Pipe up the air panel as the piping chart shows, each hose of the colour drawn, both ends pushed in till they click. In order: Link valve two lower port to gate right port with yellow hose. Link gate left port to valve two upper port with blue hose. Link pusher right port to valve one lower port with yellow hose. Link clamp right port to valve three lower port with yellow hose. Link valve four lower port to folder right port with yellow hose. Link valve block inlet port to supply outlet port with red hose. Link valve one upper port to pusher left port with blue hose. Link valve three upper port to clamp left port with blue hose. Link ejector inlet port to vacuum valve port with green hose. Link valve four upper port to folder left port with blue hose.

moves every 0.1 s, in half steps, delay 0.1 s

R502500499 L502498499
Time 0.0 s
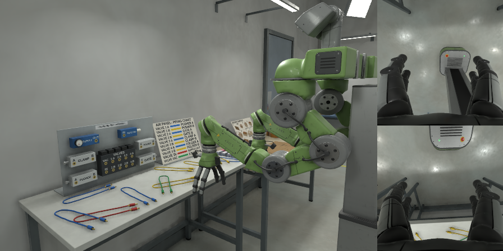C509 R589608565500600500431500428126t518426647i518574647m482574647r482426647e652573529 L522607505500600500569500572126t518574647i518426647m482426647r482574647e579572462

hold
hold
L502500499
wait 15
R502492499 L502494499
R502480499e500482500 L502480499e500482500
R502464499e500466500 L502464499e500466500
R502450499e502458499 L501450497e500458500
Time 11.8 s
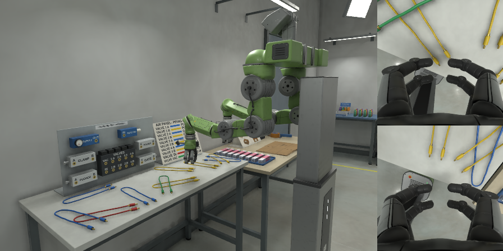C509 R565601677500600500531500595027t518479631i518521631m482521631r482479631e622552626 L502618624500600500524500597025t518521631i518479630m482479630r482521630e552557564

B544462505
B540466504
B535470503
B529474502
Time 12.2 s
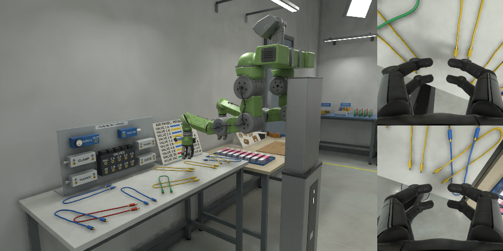C509 R559601704500600500529500596027t518479631i518521631m482521631r482479631e617552656 L498618650500600499522501598025t518521631i518479630m482479630r482521630e548557593

B523480502
B516486502
B510492501
hold
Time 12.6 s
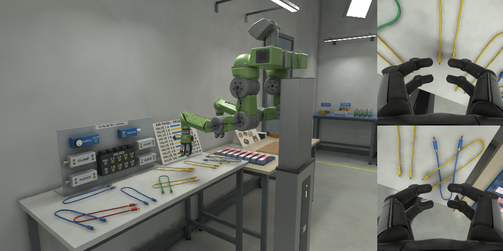C509 R557601715500600500529500596027t518479631i518521631m482521631r482479631e615552666 L496618661500600499522501598025t518521631i518479630m482479630r482521630e547557602

hold
hold
hold
hold
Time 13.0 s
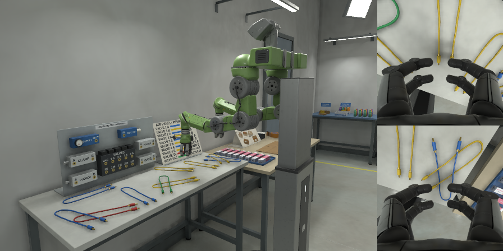C509 R557600714500600500529500596027t518479631i518521631m482521631r482479631e615552666 L495618660500600500522500598025t518521631i518479630m482479630r482521630e546557602

hold
hold
hold
hold
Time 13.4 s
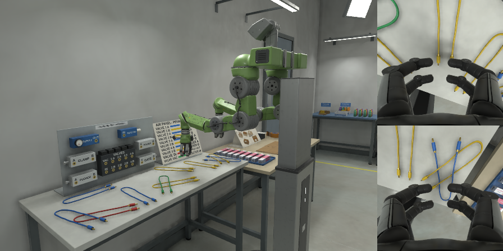C509 R556601715500600500529500596027t518479631i518521631m482521631r482479631e614552666 L495618661500600500522500598025t518521631i518479630m482479630r482521630e546557602

R481500489 L502520495
R457502481500498500500e471504510 L500542496e498506501
R431504473500496500500 L498554496500498500500
R414506469 L498548496
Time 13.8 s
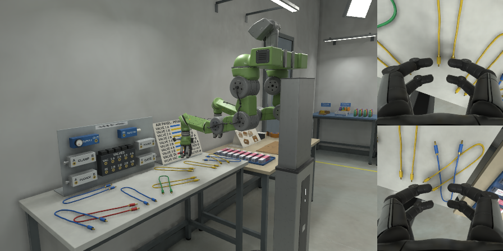C509 R551601712501600500528500596027t518479631i518521631m482521631r482479631e609553667 L495624660500600500522500598025t518521631i518479630m482479630r482521630e546558603

R405506464501496502500 L501530497
R401506461501496502500 L501510497
R400504460501496502500 Le503512496
R403504460501494502500
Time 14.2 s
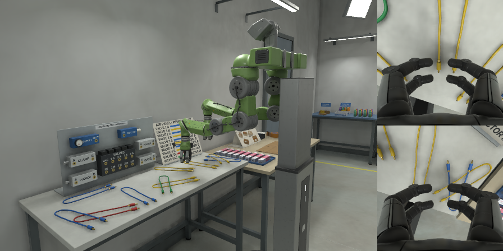C509 R530603705501600500525500597027t518479631i518521631m482521631r482479631e595549669 L495630660500600499521500598025t518521631i518479630m482479630r482521630e546560602

R404506462
R407506465500496504500
R424504472500496504500
R447502479
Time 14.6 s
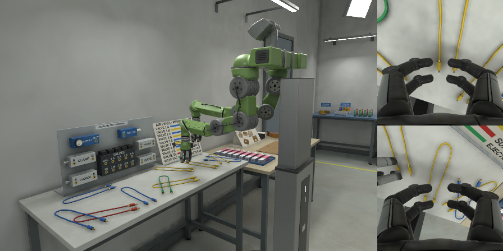C509 R512604698501600500522500597027t518479631i518521631m482521631r482479631e583545669 L495630660500600500521500598025t518521631i518479630m482479630r482521630e546561602

R473500486
hold
hold
hold
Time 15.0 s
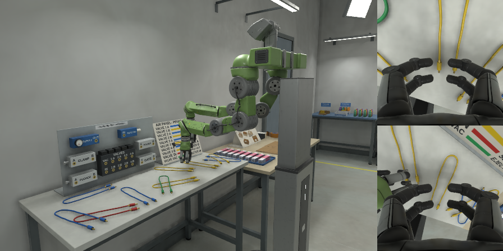C509 R504605695501600500521500598027t518479631i518521631m482521631r482479631e577542669 L495630660500600500521500598025t518521631i518479630m482479630r482521630e546561602

R503498501
hold
L502506499t500498500i500501500m500501500r500499500
L501520497t500494498i500507497m500507497r500493497
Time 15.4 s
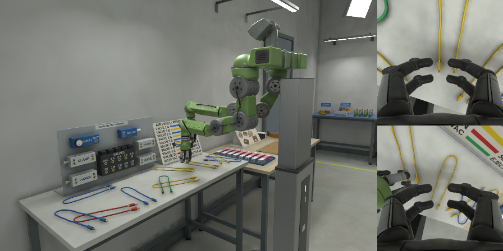C509 R504605695500600500521500598027t518479631i518521631m482521631r482479631e577543669 L495630660500600500521500598025t518521631i518479630m482479630r482521630e546561602

L500538496503500501500t500497500i500502500m500502500r500498500
L500552496t500496499i500505498m500505498r500495498
L500552496t500493497i500511495m500511495r500489495
L501540497t500500499i500502500m500502500r500498500
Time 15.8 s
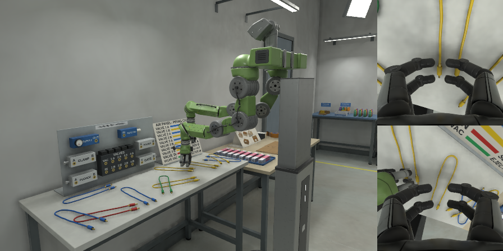C509 R504604695500600500521500598027t518479631i518521631m482521631r482479631e577543669 L495637659500600500521499598017t518517630i518483629m482483629r482517629e546563602

L501528497t500503501i500497502m500497502r500503502
L504518498t500505503i500493504m500493504r500507504
L502508499t500497502i500502502m500502502r500498502
L504502498500502500500t500495501i500504501m500504501r500496501
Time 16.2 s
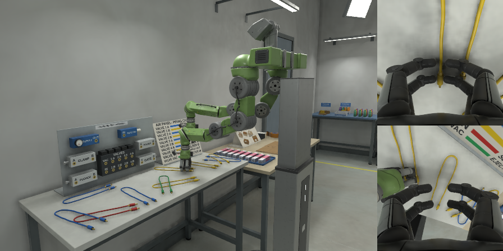C509 R504605695500600500521500598027t518479631i518521631m482521631r482479631e577543669 L494645659500600501521499598017t518517630i518484630m482484630r482516630e545565603

Lt500494500
L502498499t500495500i500505500m500505500r500495500
Lt500496500i500505500m500500499r500500499
Lt500497500i500505500
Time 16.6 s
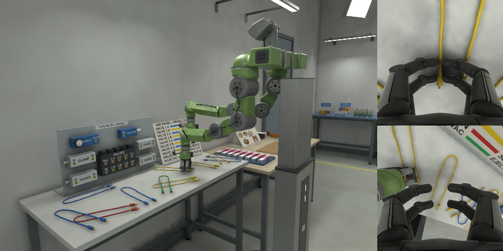C509 R504605695500600500521500598027t518479631i518521631m482521631r482479631e577543669 L495645659500600501522499598006t518511631i518489631m482487631r482513631e545565603

Lt500497500i500505500m500500499r500501499
Lt500496500i500505500
Li500506499
Lt500497499i500504499
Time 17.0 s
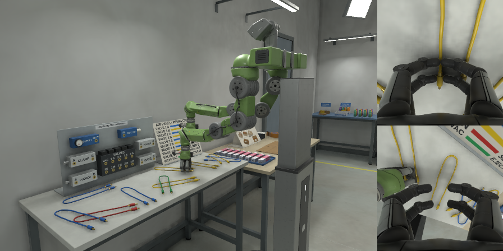C509 R504605695500600500521500598027t518479631i518521631m482521631r482479631e577543669 L494645659500600501522499598000t518508632i518492632m482487630r482513630e545565603

Lt500496496i500508495m500506497r500494497
hold
hold
Lt500495496i500508495m500505498r500494498
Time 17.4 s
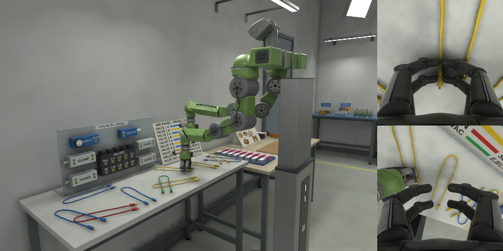C509 R504605695500600500521500598027t518479631i518521631m482521631r482479631e577543669 L494645659500600501522499598000t518508632i518493632m482488630r482512630e545565603

Lt500494496i500509494m500506497r500493497
Lt500493496i500510494m500507497
Lt500493495m500508496r500492496
Lt500492495i500511493m500509496r500491496
Li500512492m500510495r500490495
L502496499t500491494i500513491r500489494e498504501
L502486499i500514491m500511494e500502500
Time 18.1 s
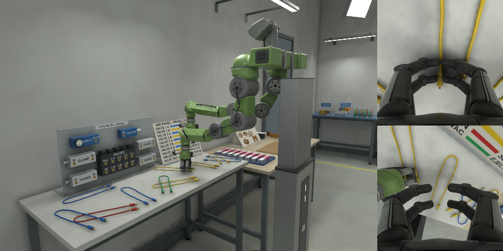C509 R504605695500600500521500598027t518479631i518521631m482521631r482479631e577543669 L494645659500600501522499598000t518508632i518493632m482488630r482512630e545566602

L502470499t500490493i500514490m500512493r500488493e502496499
R501506493 L495458489501506502500i500515490m500513493r500487493
R497520479 L483456470500516500500t500489492i500516489m500513492r500486492
R492540460e492524484 L466458448500528500500i500517488m500514491e494492492
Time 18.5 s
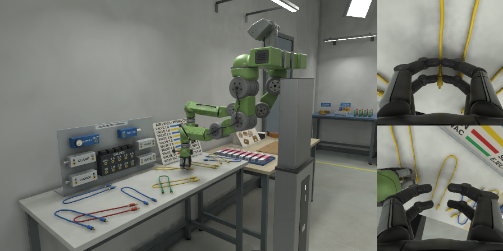C509 R504606694500600500521500598027t518479631i518521631m482521631r482479631e577543668 L493638657499600501525499597000t518508632i518493632m482488630r482512630e546565600

R485560441e495516489 L451466426500540500500t500488492m500515491r500485491e489500472
R481576429 L444474412500546500500t500488491i500518487m500516490r500484490
R479578426501498502500 L441478411498546501500t500487491i500519487r500483490
R482570431 L452482428498538501500t500487490i500520486m500517489r500482489
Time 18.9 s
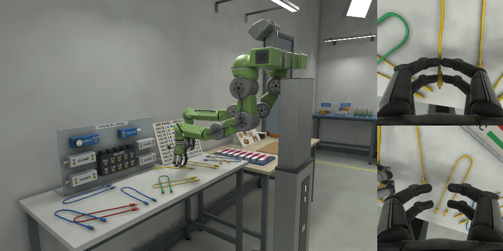C509 R501617684501600500521500598027t518479631i518521631m482521631r482479631e575546664 L484632644500600501548499588000t518508632i518493632m482488630r482512630e545565595

R485554447 L471486454498524501500t500486490i500520485m500518489
R493534468 L490492478498512501500i500521484m500519488r500481488
R501514488 L499496494t500485489i500522483m500519487r500480487
R504502498 Lm500520486r500479486
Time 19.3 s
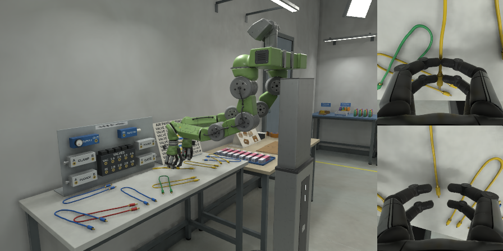C509 R497630672500600500520500598027t518479631i518521631m482521631r482479631e572550659 L477630633500600501565499576000t518508632i518493632m482488630r482512630e543565591

Lt500484488i500523482m500521486
Lt500484487i500524481m500522485r500478485
L502498499500500500500t500483487
Li500525480m500523484r500477484
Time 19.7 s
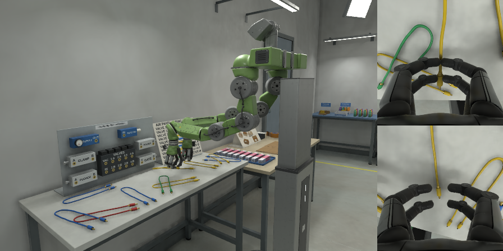C509 R497630672500600500520500598027t518479631i518521631m482521631r482479631e572550659 L477630633500600501565500576000t518508632i518493632m482488630r482512630e543565591

Lt500482486i500526479m500523483r500476483
Li500526478m500524482r500475482
Lt500481485i500527478m500525482
Li500528477m500525481r500474481
Lt500481484i500528476m500526480r500473480
Rt500503500i500497500m500497500r500503500 Lt500480483i500529475m500527480r500473479
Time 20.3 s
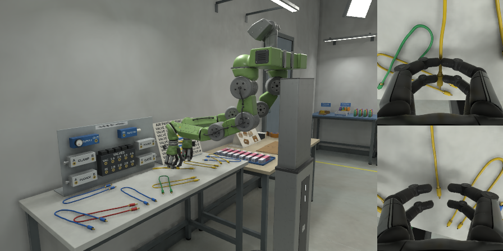C509 R497630672500600500520500598027t518479631i518521631m482521631r482479631e572550659 L477630633500600501565500576000t518508632i518493632m482488630r482512630e543565591

R504506500500498500500t500503498i500496498m500496498r500504498 Li500529474m500527479r500472479
R504518498500496500500t500510495i500486493m500486493r500514493 Lt500479482i500530473m500528478r500472478
R503534496500494500500t500500499i500498499m500498499r500502499 Lr500471477
R503544496500492500500t500506498i500490496m500490496r500510496 Lt500478481i500531472m500529477r500470476
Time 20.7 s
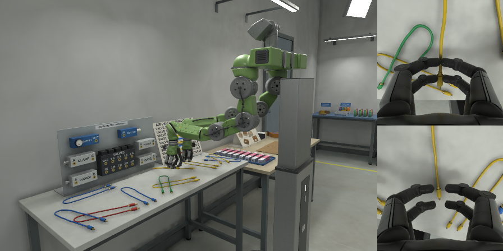C509 R497633672500600500519500598013t518485628i518514627m482514627r482487627e572550659 L477630633500600501565500576000t518508632i518493632m482488630r482512631e543565591

R504544498500492500500t500497503i500505504m500505504r500495504 Li500531471m500530476
R503538496501494502500 Lt500477480i500532470m500530475r500469475
R504526498e494512501 Lr500469474e496498502
R504516500
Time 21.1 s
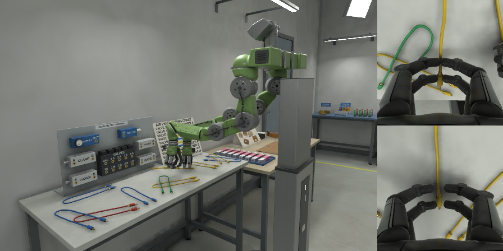C509 R497642671501600500514500599016t518483630i518516630m482516630r482485630e569551659 L477630633500600501565500576000t518507632i518493632m482488630r482512631e543565591

R503506501 Lm500531475
hold
hold
Li500533469m500531474
